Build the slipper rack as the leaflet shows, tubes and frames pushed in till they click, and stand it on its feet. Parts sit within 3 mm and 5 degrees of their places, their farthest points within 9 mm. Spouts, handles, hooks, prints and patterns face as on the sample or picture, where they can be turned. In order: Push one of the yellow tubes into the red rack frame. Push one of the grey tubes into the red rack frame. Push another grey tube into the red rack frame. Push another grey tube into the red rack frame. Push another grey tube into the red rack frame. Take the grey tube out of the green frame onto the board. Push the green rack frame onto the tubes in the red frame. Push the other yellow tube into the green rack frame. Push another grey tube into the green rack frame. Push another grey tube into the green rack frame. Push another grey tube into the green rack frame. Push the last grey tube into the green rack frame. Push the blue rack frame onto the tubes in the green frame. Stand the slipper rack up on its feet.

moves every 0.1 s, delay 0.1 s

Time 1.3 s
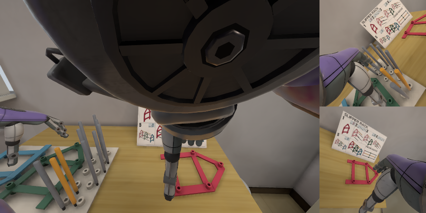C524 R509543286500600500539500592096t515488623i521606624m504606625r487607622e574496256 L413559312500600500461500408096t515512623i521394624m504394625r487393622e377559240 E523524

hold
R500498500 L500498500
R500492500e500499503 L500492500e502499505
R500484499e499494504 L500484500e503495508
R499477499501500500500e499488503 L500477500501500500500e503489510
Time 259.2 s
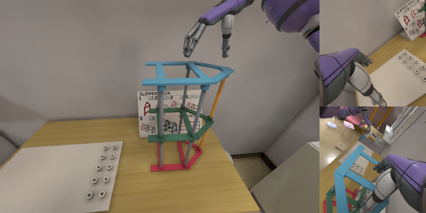C536 R535518343497600501400497496096t515488623i521605624m504606625r487607622e579512290 L385556282500600500500500400096t515512623i521394624m504394625r487393622e380564211 E500536

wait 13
R505497499t500507501i500493501m500497500r500497500
R511496499499502501500t500513501i500488501m500491500r500491500
R519497498496506504500t500515501i500486501m500488500r500489500
R524501498492510506500t500513500i500488500m500488500r500489500
R526504499490512508500t500512500i500489500m500488500r500489500
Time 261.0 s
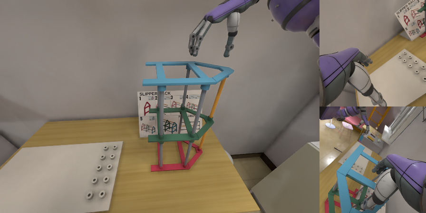C536 R539517342495600498400495500081t515500624i521594626m504598625r487598622e581512289 L385556282500600500500500400096t515512623i521394624m504394625r487393622e381564211 E500536

R524505499490513509500t500513500i500489500m500488500r500489500
R522505499489514509500t500514500i500489500m500488500r500489500e520509490
R522504498489514509500t500512500i500488500m500488500r500488500
R520505499490514509500t500509500i500489500m500488500r500488500
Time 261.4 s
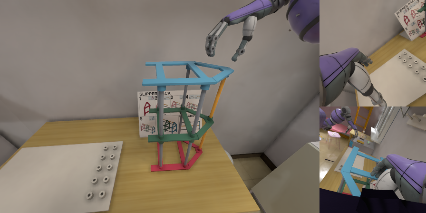C536 R550518341479597484404483523047t515518624i521578626m504581626r487583622e591517285 L385556282500600500500500400096t515512623i521394624m504394625r487393622e380564211 E500536

R520506499489514508500t500502500i500494500m500489500r500488500
R519505500489513508500t500502500i500496500m500495500r500494500
R519505500489514509500t500500499m500500499r500496500
R518506500490514509500t500508499i500494499m500499499
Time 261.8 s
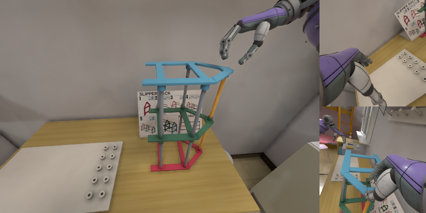C536 R557520340466591476412478542032t515523625i521569626m504570626r487571622e596521282 L385556282500600500500500400096t515512623i521394624m504394625r487393622e380564211 E500536

R518507499490514509500t500499500i500499500m500499500
R517508500489514509500t500506499i500497499m500497500
R516508501489514509500t500499500i500503500m500499500
R516509502490514509500
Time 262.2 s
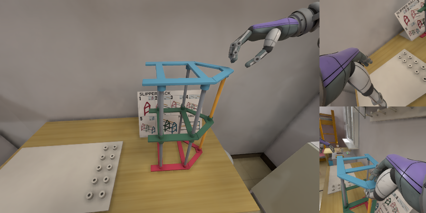C536 R564523340447580471428475565025t515527624i521565625m504568625r487569622e604528276 L385556282500600500500500400096t515512623i521394624m504394625r487393622e380564211 E500536

R515510502490514509500
R514513502489514509500
R512515503489514509500
R511516503489514509500
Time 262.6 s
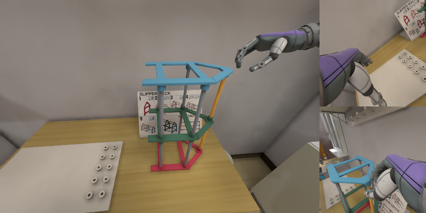C536 R569526341434569472443478579027t515526624i521568625m504568625r487569622e608532271 L385556282500600500500500400096t515512623i521394624m504394625r487393622e380564211 E500536

R509517503490514509500e514510480
R508518503490514509500
R506519503490513509500
R504523504489514509500
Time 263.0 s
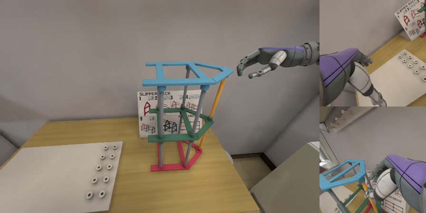C536 R573533343420556478463485592027t515526624i521568625m504568625r487569622e614537263 L385557282500600501500501400096t515512623i521394624m504394625r487393622e380564211 E500536

R500522503489514509500
R492519502490513508500
R485516500491512507500
R483509499494508505500
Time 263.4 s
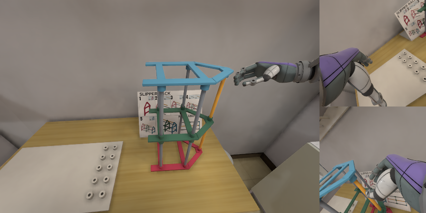C536 R572541344410542487484496599027t515526624i521568625m504568625r487569622e618541255 L385557282500600500500500400096t515512623i521394624m504394625r487393622e380565211 E500536

R486504498
R491501499499501501500
hold
hold
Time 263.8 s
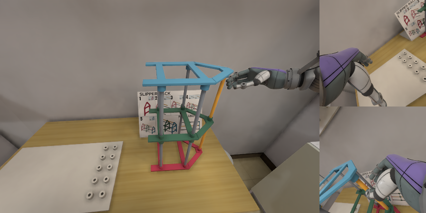C536 R566543344408537491491502600027t515526624i521568625m504568625r487569622e620542251 L385557282500600500500500400096t515512623i521394624m504394625r487393622e381565211 E500536

hold
R497499500
R492499500
R485500499
R481500498
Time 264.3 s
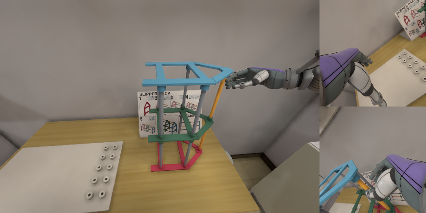C536 R565543344408537491491501600027t515526624i521568625m504568625r487569622e620542252 L385557282500600500500500400096t515512623i521394624m504394625r487393622e380565211 E500536

R479500498
R480500498501500500500
R483500499
R489500499
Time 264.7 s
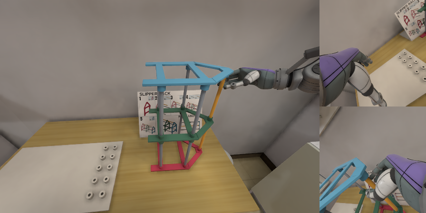C536 R556543343408537491491501600027t515526624i521568625m504568625r487569622e619542252 L385557282500600500500500400096t515512623i521394624m504394625r487393622e380565211 E500536

hold
R499500500
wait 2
Rt500503500i500496500m500496500r500494500
hold
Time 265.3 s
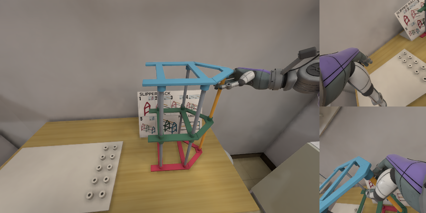C536 R553543343408537491491501600027t515526624i521568625m504568625r487569622e619542252 L385557282500600500500500400096t515512623i521394624m504394625r487393622e380565211 E500536

Ri500496500m500496500r500494500
Rt500502500i500496500m500496500r500494500
Rt500502500i500496500m500496500r500494500
Rt500503500i500496500m500496500r500499499
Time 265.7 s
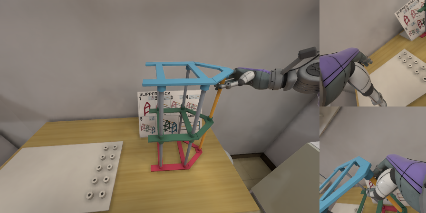C536 R553543343408537491491501600019t515529624i521563625m504563625r487561622e619543252 L385557282500600500500500400096t515512623i521394624m504394625r487393622e380565211 E500536

Ri500495500m500496500
Rt499503500i500495500m500496500
Rt499503500i500495500m500496500
Ri500495500m500496500
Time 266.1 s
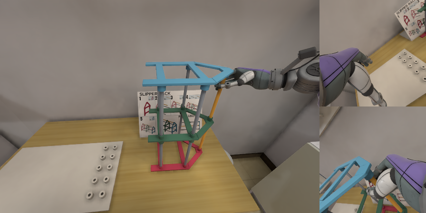C536 R553543343408537491491501600010t515532624i521557625m504558625r487562621e619543252 L385557282500600500500500400096t515512623i521394624m504394625r487393622e380565211 E500536

Rt500503500i500495500m500496500
Rt500503501i500495500m500496501
Rt500503500i500499499m500495500
Rt500504500i500499499r500500501
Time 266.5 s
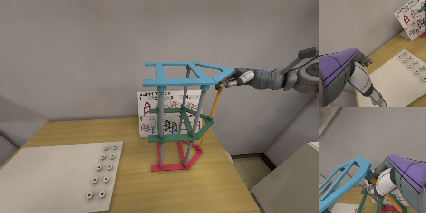C536 R553543343408537491491501600002t515536624i521553626m504553626r487561621e619543252 L385557282500600500500500400096t515512623i521394624m504394625r487393622e380565211 E500536

R499499499t500505500r500501500
R498498499500500499500m500499500
R496496500t500504500i500501500
R495494500500500499500t500504498i500498499m500499499
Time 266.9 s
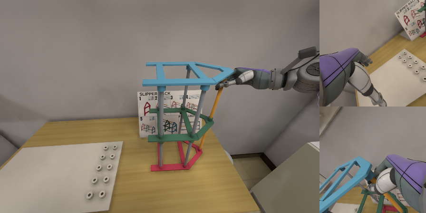C536 R553543343408538491491501600000t515540625i521553625m504550625r487562621e619542253 L385557282500600500500500400096t515512623i521394624m504394625r487393622e380565211 E500536

R496492499500500499500t501512495i499492497m500496498r500499500e501493500
R498489498500500498500t503521491i499486495m500494497r501498499
R504487497500500498500t502513495i499491497m500495498r500499500
R511483496500500498500t504520491i499487495m501493497r500498500
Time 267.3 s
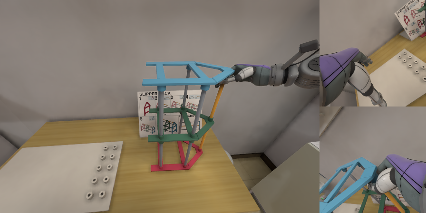C536 R551540342409540491491501600000t514543623i521552625m504549625r487561621e619540253 L385556282500600500500500400096t515512623i521394624m504394625r487393622e380564210 E500536

R521482496500500498500t504524488i498484492m501492496r500498500
R529484496500499498500r500497499
R535486495501499497500i498484493
R539487495501499497500t506523489r500498500
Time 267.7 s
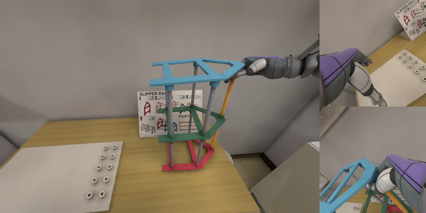C536 R559534341410542491490502600000t513544623i518552625m504548625r488559621e620538251 L385556282500600501500501400096t515512623i521394624m504394625r487393622e380564211 E500536

R542488494500499497500
R543489494500499497500
R544490494500499497500i493486493r500498500
R542491494500499497500
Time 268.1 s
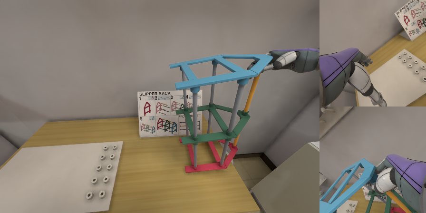C536 R578529338412546490489501599000t516546622i527549625m504546624r488557621e621535250 L385556282500600500500500400096t515512623i521394624m504394625r487393622e380564210 E500536

R539491494500499497500t504520490i494484492
R534491494501499497500t506519491r500498500
R529491494501499497500e497492505
R522493495500499497500t505518491e497491506
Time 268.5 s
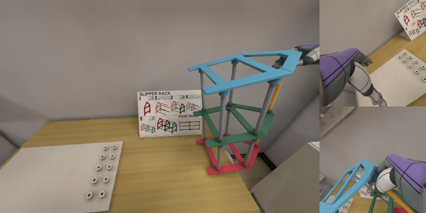C536 R594526336414549489488501599000t515547622i523552625m504546624r488555621e620533252 L385556282500600500500500400096t515512623i521394624m504394625r487393622e380564210 E500536

R513493495500500497500i496482491r500498500e499493503
R503493496500500497500e500495500
R491493496501500497500
R479493496501500496500r500498499
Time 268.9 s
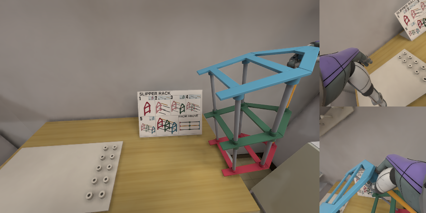C536 R598523334416552489488502599000t515547622i523551625m504546624r488553621e620531252 L385556282500600500500500400096t515512623i521394624m504394625r487393622e380564210 E500536

R468494496500500496500
R459495496500500496500
R452496496501499495500t505518492
R449497495501499495500i496482491
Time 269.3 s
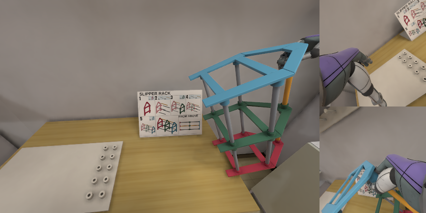C536 R587522333418556489488502599000t515548621i523551625m504546624r488551620e621531249 L385556282500600500500500400096t515512623i521394624m504394625r487393622e380564210 E500536

R447500495501500495500
R448502495501500495500i496481491
R448505494501500495500t506517491e498497505
R448507495500500495500e497496507
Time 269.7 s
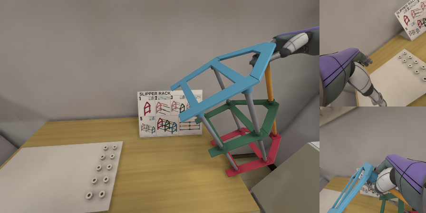C536 R563523330423563489488502599000t515548622i523552625m504546624r488551620e621531250 L385556282500600500500500400096t515512623i521394624m504394625r487393622e380564210 E500536

R449510495500500495500
R449514495501500495500t506517492
R450517496501500495500i497481490
R452518496500500495500
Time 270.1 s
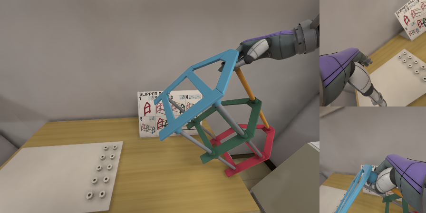C536 R544527329428568490488502599000t515548622i522551625m504546624r488551620e619531255 L385557282500600500500500400096t515512623i521394624m504394625r487393622e380564211 E500536

R453520497500500494500
R453523497500501495500t504520490i498485493
R455524497501501495500e485500524
R456526496501500495500i499483492e481499526
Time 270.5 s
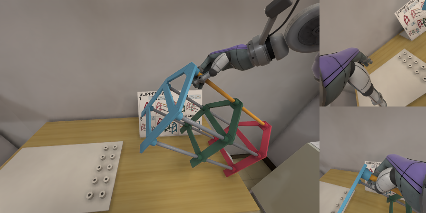C536 R521537327434574490488503599000t514548622i521552625m504546624r488551620e612531267 L385557282500600500500500400096t515512623i521394624m504394625r487393622e381565211 E500536

R458528496501500495500i498483492
R459530497500500495500
R460532497500500495500
R461533497500500495500t503518491
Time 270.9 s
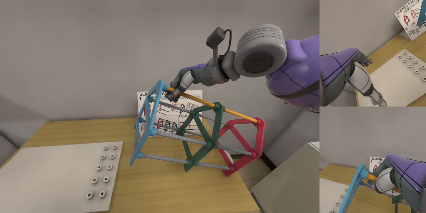C536 R505547325439579491488502599000t515548621i522553626m504546624r488551620e604532276 L385556282500600500500500400096t515512623i521394624m504394625r487393622e380564211 E500536

R462535497501500495500
R464536497501500495500e469511523
R466537497501500495500e467512521
R469535497501501495500e469513518
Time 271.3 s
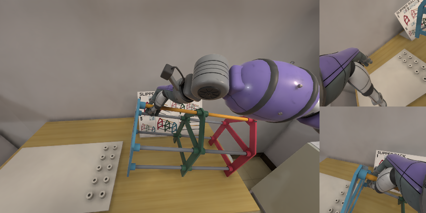C536 R487564323445583491488503599000t515549621i524552625m504546624r488551620e588538288 L385556282500600500500500400096t515512623i521394624m504394625r487393622e380564210 E500536

R472533497500501496500t503518491e470514514
R476529498500500496500e474514511
R482524499e480511507
R486520499501500498500i496482492
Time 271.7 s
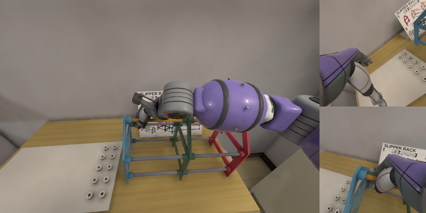C536 R478576322450586492489503599000t515549621i524552625m504546624r488551620e579542293 L385556282500600501500501400096t515512623i521394624m504394625r487393622e380564211 E500536

R490514500501500498500t504518491
R492512499
R494510499500500499500i498481491
R495508499500500499500
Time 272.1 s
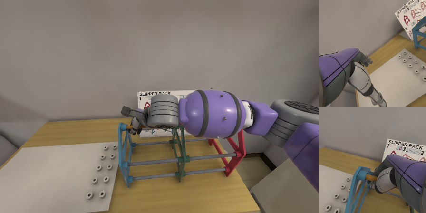C536 R472584322453588492489503599000t515549621i521553626m504546624r488551620e574546294 L385557282500600500500500400096t515512623i521394624m504394625r487393622e381564211 E500536

R496507499t504519490i498482492
Ri497484492m501496497
R499502500i496484493
hold
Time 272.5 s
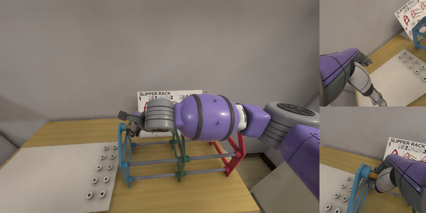C536 R471586322453588492489503599000t515549621i522553626m504547624r488551620e572548295 L385557282500600500500500400096t515512623i521394624m504394625r487393622e380564211 E500536

hold
Rt502514493i495487494m500498499r500502501
Rt500498499i495500498m499507501r500509502
Rt500480503i498513500m499521503r500512501
